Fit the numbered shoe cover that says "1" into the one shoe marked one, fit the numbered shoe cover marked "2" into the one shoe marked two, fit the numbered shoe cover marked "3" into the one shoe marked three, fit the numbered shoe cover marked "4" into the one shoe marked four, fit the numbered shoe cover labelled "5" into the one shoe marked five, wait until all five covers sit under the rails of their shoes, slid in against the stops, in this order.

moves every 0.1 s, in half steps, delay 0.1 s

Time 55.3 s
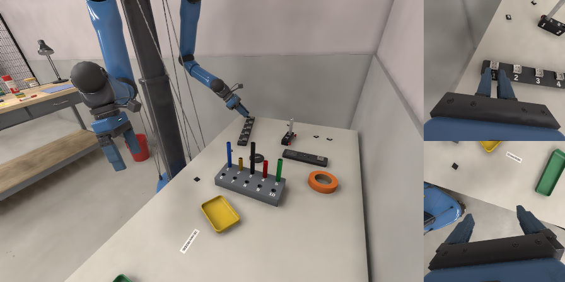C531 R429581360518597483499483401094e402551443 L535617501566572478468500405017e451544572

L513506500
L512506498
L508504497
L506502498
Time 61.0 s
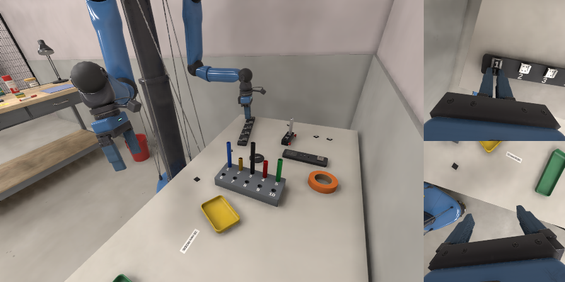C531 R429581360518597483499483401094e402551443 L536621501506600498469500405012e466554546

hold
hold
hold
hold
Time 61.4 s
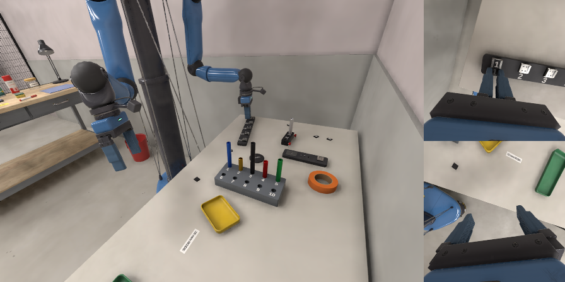C531 R429581360518597483499483401094e402551443 L536621501506600498469500405012e466554546

hold
hold
hold
hold
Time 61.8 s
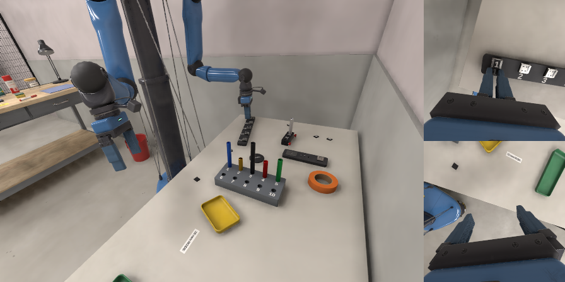C531 R429581360518597483499483401094e402551443 L536621501506600498469500405012e466554546

hold
hold
L500496500500498500500
L503484501497494497500
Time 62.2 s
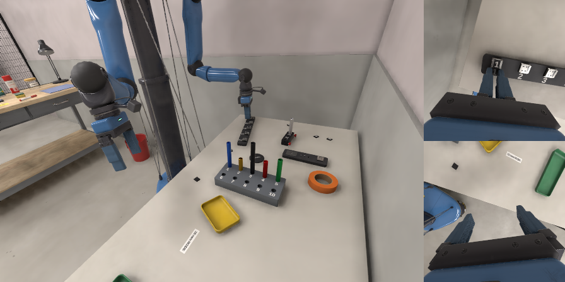C531 R429581360518597483499483401094e402551443 L536620501506600498469500405012e466554546

L508472506494484494500
L524466509491464491500
L540466512488444489520
L555470513485428492500
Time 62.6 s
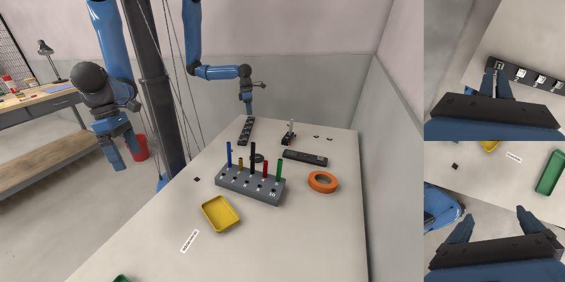C531 R429581360518597483499483401094e402551443 L541614502514599493495494400012e464553546

L566476514484420495500
L570482515484420497500
L571488516484420497500
L571492516483418499500
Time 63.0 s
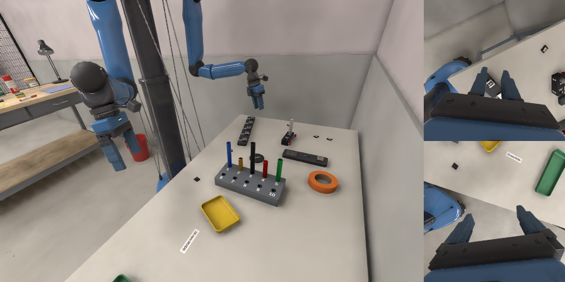C531 R429581360518597483499483401094e402551443 L557610506522597492554481418032e471554542

L573492516481418500500
L575496515482420502500
L575500517482420504500
L577502516482418504500
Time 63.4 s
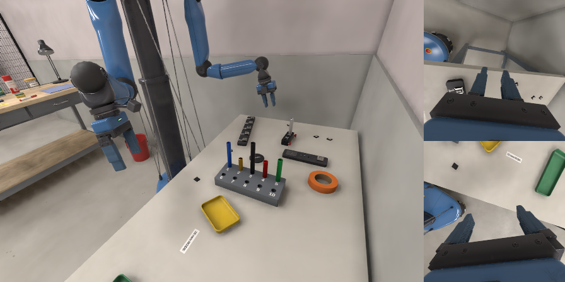C531 R429581360518597483499483401094e402551443 L574609509525597493591474469032e483554537

L578506514483418506500
L577510515484420508500
L575514515484424509500
L564516515487434513500
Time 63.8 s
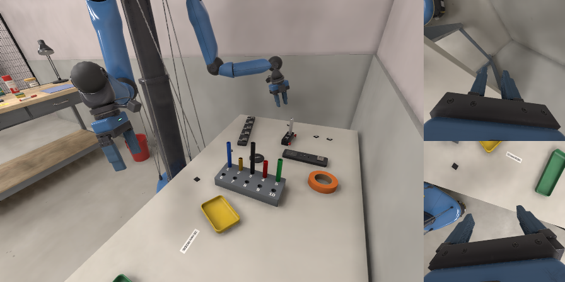C531 R429581360518597483499483401094e402551443 L591611512522597495593480531032e500551534

L554518511492444515500
L542522507497458516500
L531522504499470515500
L518520504501480515500
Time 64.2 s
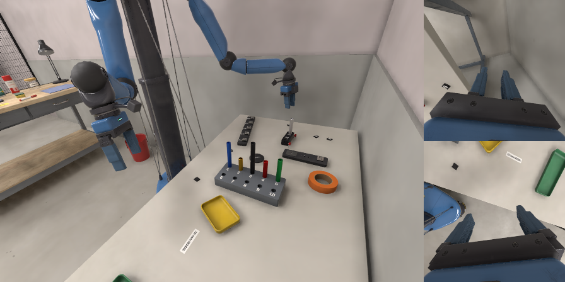C531 R430581360518597483499483401094e402551443 L601616514512599497578492562032e517545531

L509514503503490514500
L503510501502496512500
L501506502501498510500
L500504500
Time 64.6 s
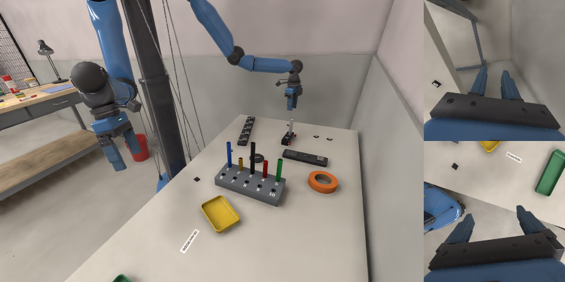C531 R429581360518597483499483401094e402551443 L602619515502600499575499566032e525540530

L500502500501500504500
hold
hold
B500499499
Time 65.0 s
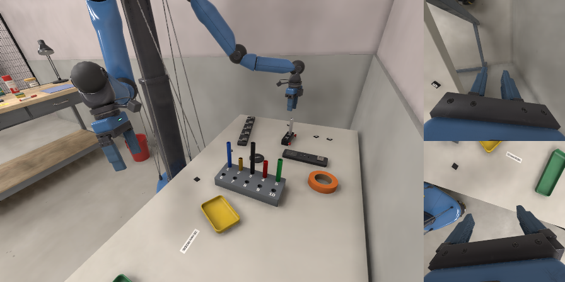C531 R429581360518597483499483401094e402551443 L602620515500600500575500566032e527539529

B502490491
B505476477
B506466467
L492492488 B506467467
